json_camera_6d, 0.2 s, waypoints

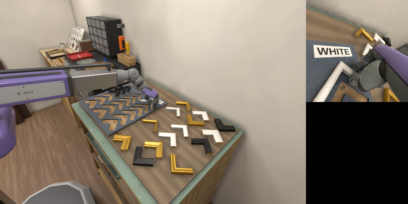R -6 12 954, 0 84 55, 100 2 -4, 9, tips 16 36 123, 21 59 122, 4 59 124, -8 31 79, -18 32 71. Base. Camera 590, 1 -82 -57
{"arm": {"position": [-0.006, 0.012, 0.954], "rotation": [0.048, -0.549, 0.834, 0.999, 0.023, -0.042], "gripper": 0.009, "thumb": [0.016, 0.036, 0.123], "index": [0.021, 0.059, 0.122], "middle": [0.004, 0.059, 0.124], "ring": [-0.008, 0.031, 0.079], "little": [-0.018, 0.032, 0.071]}, "base": [0.000, 0.000, 0.000]}

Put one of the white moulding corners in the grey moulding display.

{"arm": {"position": [-0.006, 0.010, 0.953], "rotation": [0.048, -0.549, 0.834, 0.999, 0.024, -0.041], "gripper": 0.000, "thumb": [0.017, 0.053, 0.116], "index": [0.020, 0.049, 0.119], "middle": [0.005, 0.051, 0.121], "ring": [-0.009, 0.031, 0.078], "little": [-0.017, 0.032, 0.071]}, "base": [0.000, 0.000, 0.000]}
